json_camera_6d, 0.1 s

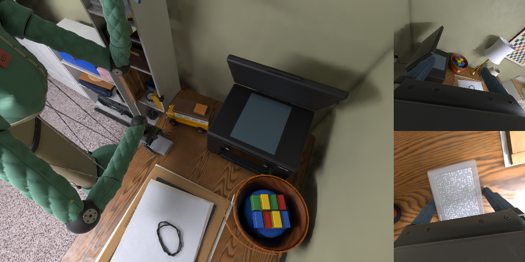R -231 82 1227, 37 60 71, -47 78 -41, 110. L -146 -433 634, 76 65 -3, -54 60 -59, 110. Camera 1121, -4 -48 -88
{"right": {"position": [-0.231, 0.082, 1.227], "rotation": [0.802, 0.182, -0.569, -0.469, 0.783, -0.410], "gripper": 0.110}, "left": {"position": [-0.146, -0.433, 0.634], "rotation": [0.368, -0.465, -0.805, -0.535, 0.602, -0.593], "gripper": 0.110}}

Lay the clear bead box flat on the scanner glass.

{"right": {"position": [-0.231, 0.083, 1.227], "rotation": [0.802, 0.182, -0.569, -0.468, 0.783, -0.409], "gripper": 0.070}, "left": {"position": [-0.146, -0.433, 0.634], "rotation": [0.367, -0.466, -0.805, -0.536, 0.602, -0.592], "gripper": 0.110}}
